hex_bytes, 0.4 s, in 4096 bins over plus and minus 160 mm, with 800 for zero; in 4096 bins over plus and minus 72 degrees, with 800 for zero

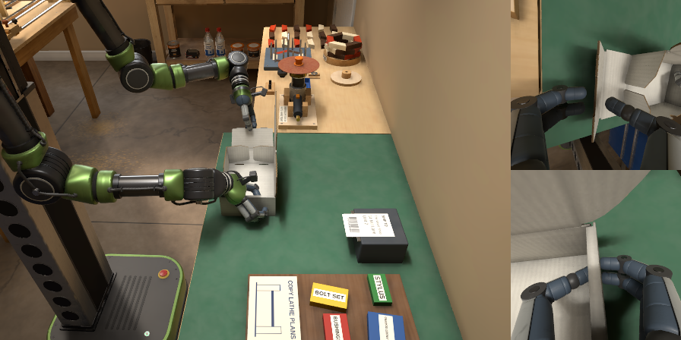R 2 794 787, 69 73 -1, -5 3 -100, 5, tips 0 -10 128, 12 12 130, -12 13 131. L -36 759 1132, 22 86 -46, -6 -46 -89, 24, tips 0 21 128, 12 -20 130, -12 -21 130. Base. Camera 813, -2 64 77, 100 3 0

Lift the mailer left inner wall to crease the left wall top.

800800800800800800FFF8008008008008008008008008007EA80D865800800800E408007B981380084A80880084980C800800800
